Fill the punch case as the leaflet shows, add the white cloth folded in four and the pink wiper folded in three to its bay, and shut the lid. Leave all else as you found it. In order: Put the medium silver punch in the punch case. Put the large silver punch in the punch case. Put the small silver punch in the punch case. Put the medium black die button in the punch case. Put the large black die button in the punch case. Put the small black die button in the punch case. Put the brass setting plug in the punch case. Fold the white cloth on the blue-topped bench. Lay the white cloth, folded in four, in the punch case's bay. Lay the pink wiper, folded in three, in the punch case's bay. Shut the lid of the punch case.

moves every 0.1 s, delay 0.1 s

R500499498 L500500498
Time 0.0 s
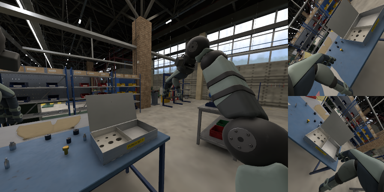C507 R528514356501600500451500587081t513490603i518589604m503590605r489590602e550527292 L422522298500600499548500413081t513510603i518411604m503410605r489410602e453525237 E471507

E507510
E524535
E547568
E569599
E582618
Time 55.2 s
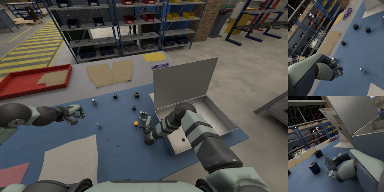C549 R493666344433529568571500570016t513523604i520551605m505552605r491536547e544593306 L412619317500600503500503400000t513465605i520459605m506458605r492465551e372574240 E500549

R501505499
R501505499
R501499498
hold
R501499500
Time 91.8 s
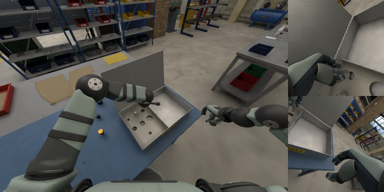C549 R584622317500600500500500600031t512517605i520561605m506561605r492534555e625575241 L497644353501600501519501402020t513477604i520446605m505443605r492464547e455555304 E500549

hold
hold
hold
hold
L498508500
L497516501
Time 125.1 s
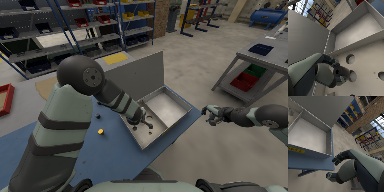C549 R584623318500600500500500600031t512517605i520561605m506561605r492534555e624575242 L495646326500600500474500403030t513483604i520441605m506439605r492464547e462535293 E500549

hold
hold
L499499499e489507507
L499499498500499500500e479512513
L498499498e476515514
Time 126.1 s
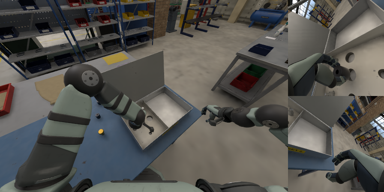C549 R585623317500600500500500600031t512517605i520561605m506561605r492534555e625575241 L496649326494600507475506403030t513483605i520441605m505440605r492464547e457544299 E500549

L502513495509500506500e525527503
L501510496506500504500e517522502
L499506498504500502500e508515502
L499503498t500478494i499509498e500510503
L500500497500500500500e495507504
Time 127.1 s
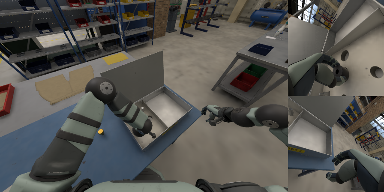C549 R584623317500600500500500600031t512517605i520561605m506561605r492534555e624574242 L496656325490599514474511404030t513483605i520440605m505439605r492464547e462557303 E500549

L494505502492501494500
L495504500496501497500
Lt499481495i499512497
hold
L496502498
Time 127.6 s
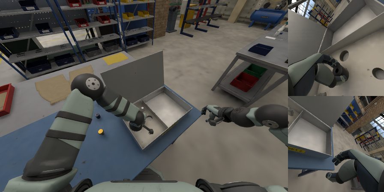C549 R584623318500600500500500600031t512517605i520561605m506561605r492534555e624574242 L496657326498600505474504404030t514482604i521440605m505439605r492464547e452555305 E500549

L495497498499500500500
L495491498498500499500
L496486499498500499500
L497482500498500499500t500480495i498509498
L498482499498500499500
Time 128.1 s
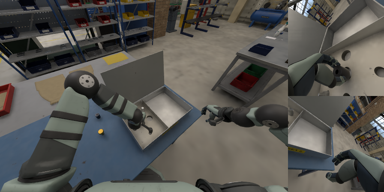C549 R584622317500600500500500600031t512517605i520561605m506561605r492534555e625574242 L495653326498600502474501403030t513483604i521441605m505439605r492464547e450552304 E500549

L499484498499500498500
L499489499
hold
hold
hold
hold
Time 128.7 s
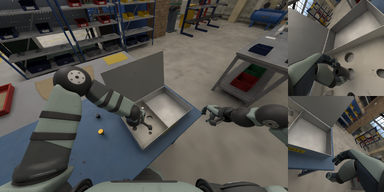C549 R584622317500600500500500600031t512517605i520561605m506561605r492534555e625575242 L495648326500600500474500403030t512483604i521441605m505439605r492464547e446547302 E500549

hold
hold
L503501499504500504500
L506504499508500507500
L507509497511500508500
L505512496511500507500
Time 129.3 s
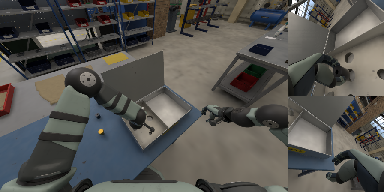C549 R585622317500600500500500600031t512517605i520561605m506561605r492534555e625575242 L497649326494599508474506404030t512483604i520441605m505439605r492464547e454548302 E500549

L502512495509500506500e529521500
L500509496506500504500e515520502
L499506497e506514502
L499503498t502479495e500509502
L500500497e498505502
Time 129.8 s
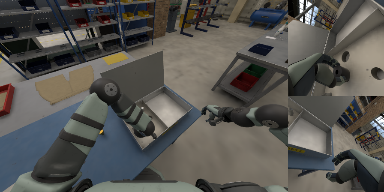C549 R584623317500600500500500600031t512517605i520561605m506561605r492534555e624574242 L497655325486597519473515405030t512483604i520441605m505439605r492464547e466557302 E500549

L501500496499500499500
L500502498496500497500
L497504501493500496500
L495506503490500494500e473495505
L495506503489500492500e469497505
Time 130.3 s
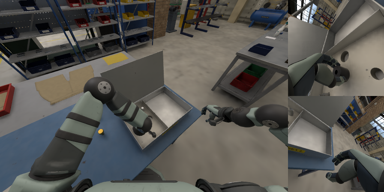C549 R584623318500600500500500600031t512517605i520561605m506561605r492534555e624574242 L497656326490599512474509404029t511482604i520441605m504439606r492464547e461557304 E500549

L496505501493500494500e479499503
hold
hold
hold
L501496499498500499500t504480494m501513495
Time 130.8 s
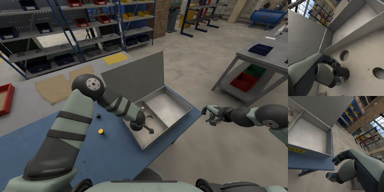C549 R585622318500600500500500600031t512517605i520561605m506561605r492534555e625575242 L497656327497600505474504403029t511482604i520443605m504439605r492464547e453555305 E500549

L500489499497500498500
L499485500498500498500
L499482500498501498500
L499483499
L499485499499500499500
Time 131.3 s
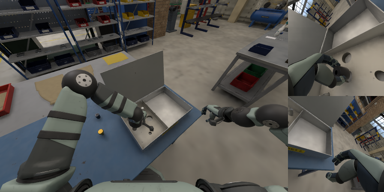C549 R584622317500600500500500600031t512517605i520561605m506561605r492534555e624574241 L497651326499600500474500404029t514482604i521442605m505439605r492464547e449551303 E500549

L499491499
hold
hold
hold
hold
hold
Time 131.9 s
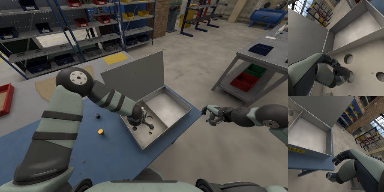C549 R584622317500600500500500600031t512517605i520561605m506561605r492534555e624574242 L497648326500600500474500403029t514482604i521442605m505439605r492464547e447548303 E500549

hold
L499499498502500505500
L499501497504500510500
L501506495508499510500
L503511495510500508500
L502512496508500506500e528519500
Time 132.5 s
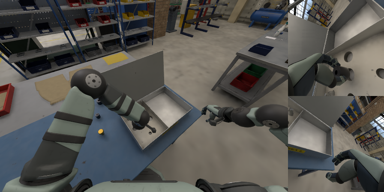C549 R584622317500600500500500600031t512517605i520561605m506561605r492534555e624575242 L497650326488599508474504403029t514482604i521442605m505439605r492464547e457548302 E500549

L500510497506500504500t500480495i498508498e516519502
L499506497e506515503
L499502497e499510503
L501500496
L501500496499500500500
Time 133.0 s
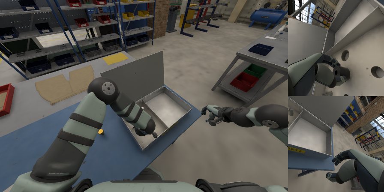C549 R584623317500600500500500600031t512517605i520561605m506561605r492534555e624574242 L497655325483598514474510404029t513483604i520442605m505439605r492464547e465557303 E500549

L500500498496500497500
L497502502493500495500
L494504504491500493500e472495505
L493505504490500493500
L495504502493500495500
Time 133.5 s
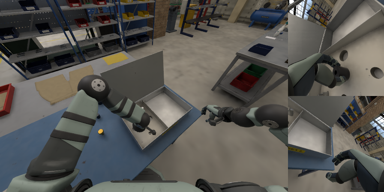C549 R584623318500600500500500600031t512517605i520561605m506561605r492534555e624574242 L497656326491600504474501403029t512482604i520442605m505439605r492464547e457556304 E500549

hold
hold
hold
L499496498499500499500
L498489499498500499500
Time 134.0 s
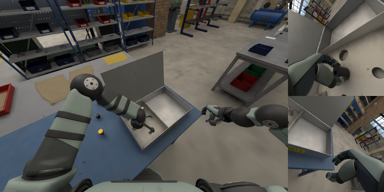C549 R584623318500600500500500600031t512517605i520561605m506561605r492534555e624575242 L496656326494600499474498403029t512482604i520442605m505439605r492464547e451555305 E500549

L498484500498500499500
L499482499499500498500
L499483498499500498500
L499485499499500499500
L499491500
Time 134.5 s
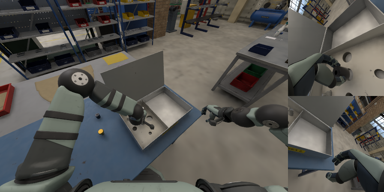C549 R584622317500600500500500600031t512517605i520561605m506561605r492534555e624575242 L496649326497600496474495404029t512482604i520442605m505439605r492464547e447549303 E500549

hold
hold
hold
hold
Lt503480495
hold
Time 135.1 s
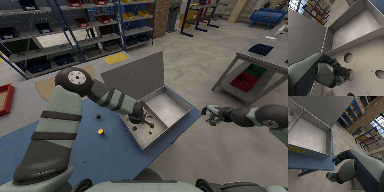C549 R584623317500600500500500600031t512517605i520561605m506561605r492534555e624575242 L496647326497600496474495404029t512482604i520442605m505439605r492464547e446548303 E500549

hold
L499506499
L499512499
L499513500499500500500
L499509500499500499500
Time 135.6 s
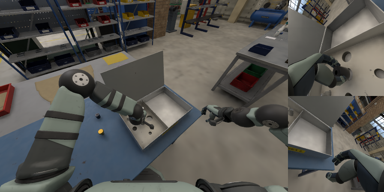C549 R584623317500600500500500600031t512517605i520561605m506561605r492534555e624575242 L496651326497600495474495404029t514483604i520442605m505439605r492464547e447550304 E500549

L499506500499500499500
L498505499499500499500
L499503499499500499500
hold
hold
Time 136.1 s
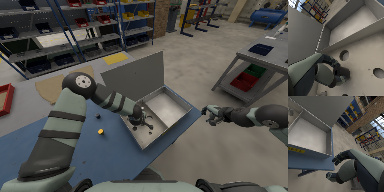C549 R584623317500600500500500600031t512517605i520561605m506561605r492534555e625575242 L496655327498600493474493404029t514483604i520442605m505439605r492464547e446553305 E500549

hold
hold
Lt500480495
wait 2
L498499500
L497499501
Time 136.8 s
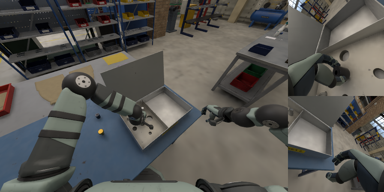C549 R584623317500600500500500600031t512517605i520561605m506561605r492534555e624575242 L496655327498600493474493404029t513483604i520442605m505439605r492464547e446553305 E500549

L497499502
L498500501501500501500
L499500499503501502500
L500500497504501502500
L501500497504500503500
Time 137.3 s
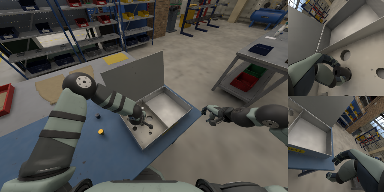C549 R584623317500600500500500600031t512517605i520561605m506561605r492534555e625575241 L496655328497600495474494404029t513483604i520442605m505439605r492464547e447554305 E500549

L501501497504499503500
L501502496505500504500
L500502496506500504500
L500503496506500504500
L501503496505500504500
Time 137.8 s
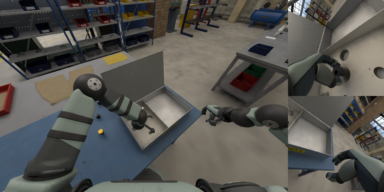C549 R584623318500600500500500600031t512517605i520561605m506561605r492534555e624575242 L496656327491599504474501403029t513483604i520443605m505440605r492464547e455555304 E500549

hold
hold
hold
hold
L500499498
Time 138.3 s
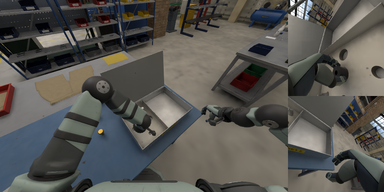C549 R584623317500600500500500600031t512517605i520561605m506561605r492534555e624574242 L496658326487599508474504404029t513483604i520443605m505440605r492464547e460556304 E500549

L500501498501500500500
L500503498502500501500
L500504498502500501500
L500504498502500501500
L500504498502500501500
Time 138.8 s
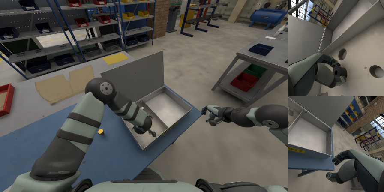C549 R584623317500600500500500600031t512517605i520561605m506561605r492534555e624575242 L497659326486599510474506404029t513483604i520443605m505440605r492464547e462558304 E500549

L501504497
L501502497501500500500
L499498499500500500500
hold
hold
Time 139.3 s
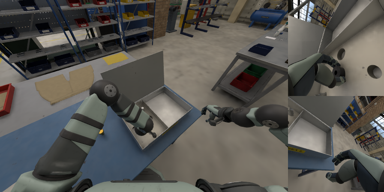C549 R584623318500600500500500600031t512517605i520561605m506561605r492534555e624575242 L497660326485598512474507404029t511483604i520443605m505439605r492464547e464560304 E500549

hold
hold
hold
L499499498t502487498i499505499m500508498
Lt500498500i500501500m500501500
Lt500501500i500499500m500499500
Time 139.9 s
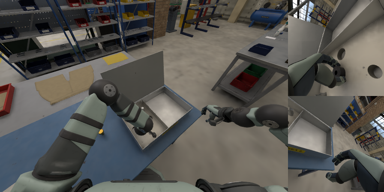C549 R584623317500600500500500600031t512517605i520561605m506561605r492534555e624575242 L497660326485598512474507404029t512483604i520443605m505439605r492464547e464560304 E500549

hold
Lt500501500i500499500
Lt500501500i500499500m500500499
Lt500504500i500495500m500497500
Lt500507500i500490500m500492500r500501503
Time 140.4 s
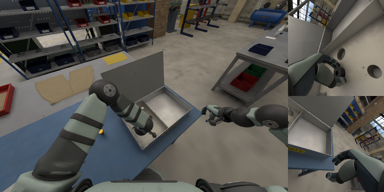C549 R584623318500600500500500600031t512517605i520561605m506561605r492534555e624574242 L497660326485598512474507404033t512485605i520441605m505437605r492464547e464559304 E500549

Lm500492500r500502505
Lt501503500m500496500r500502506
Lm500501500r500501505
Lm500502500
Lr500500502
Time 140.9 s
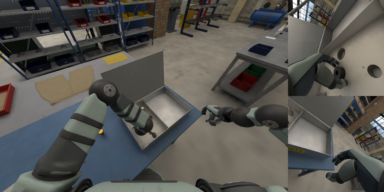C549 R584623318500600500500500600031t512517605i520561605m506561605r492534555e624574242 L497660326485598512474507404047t512491605i521431605m505429605r492466553e464559304 E500549

Li499500500
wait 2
L499485500497500496500t500503500i500497500m500497500
L498470501495500493500t500506500i500495500m500495500
L493459502493500490500t500505500
L486456502492500489500
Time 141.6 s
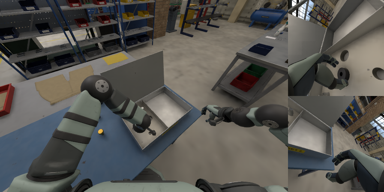C549 R584623318500600500500500600031t512517605i520561605m506561605r492534555e624574242 L497654326490599508474505404052t512493605i520429605m505428605r492466555e457554303 E500549

L471465503495499492500e440475491
L456478504498498496500e441487489
L447490504499497499500e443494487
L444497504499496500500e444500485
L442500502500495500500e445503481
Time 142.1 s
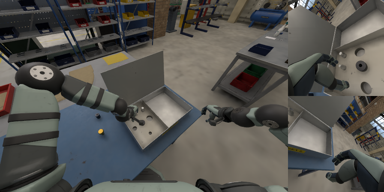C549 R584622318500600500500500600031t512517605i520561605m506561605r492534555e625575242 L481639328501600501477501403057t512496605i520426605m505426605r492466555e427542298 E500549

L441501500500494500500e447506477
L442500497500491501500e451507474
L443500498500489501500
L445500506499489500500
L447500517499489500500
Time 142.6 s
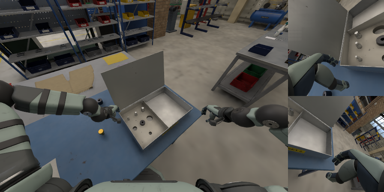C549 R585623318500600500500500600031t512517605i520561605m506561605r492534555e625575242 L451639329501600501490501400057t512496605i520426605m505426605r492466555e400545285 E500549

L451501527500490500500
L456500534500492500500
L460499539500494500500
L463497542501496500500
L465496543501496501500
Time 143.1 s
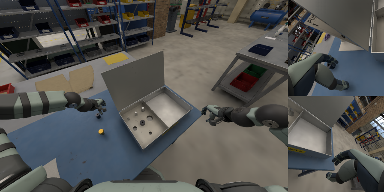C549 R585622318500600500500500600031t512517605i520561605m506561605r492534555e625575242 L426639345502600500507500400057t512496605i520426605m505426605r492466555e391549277 E500549

L467497545500495501500e511509517
L472499547500494500500
L475504547501494500500
L477515540501495500500
L479526529501497500500
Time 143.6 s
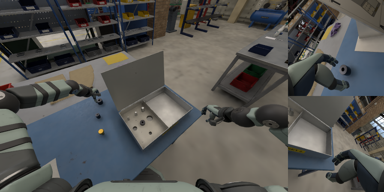C549 R585622318500600500500500600031t512517605i520561605m506561605r492534555e625575242 L410639370502600500516500401057t512496605i520426605m505426605r492466555e397554287 E500549

L484526517
L489520507
L494511501
hold
hold
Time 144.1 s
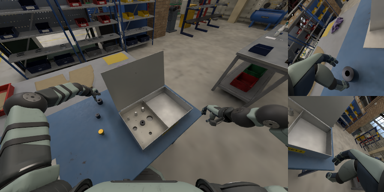C549 R585622317500600500500500600031t512517605i520561605m506561605r492534555e625575241 L403650379502600501518500402057t512496605i520426605m505426605r492466555e403565294 E500549

hold
hold
hold
hold
L502511499501500501500
L504522499
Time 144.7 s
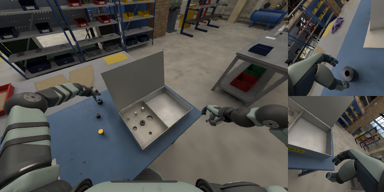C549 R585622317500600500500500600031t512517605i520561605m506561605r492534555e625575241 L403651379502600501518501402057t512496605i520426605m505426605r492466555e403566294 E500549

L504524499
L501519499
L500511499
hold
hold
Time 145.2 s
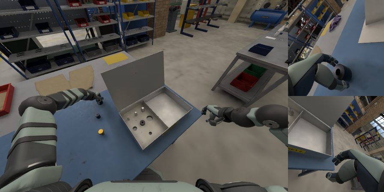C549 R585622317500600500500500600031t512517605i520561605m506561605r492534555e625575241 L404661379501600501518501402057t512496605i520426605m505426605r492466555e405572296 E500549

hold
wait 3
Lt500497500i500504500m500504500
Lt500495500i500505500m500505500
Li500505500m500505500
Lt500496500i500505500m500505500
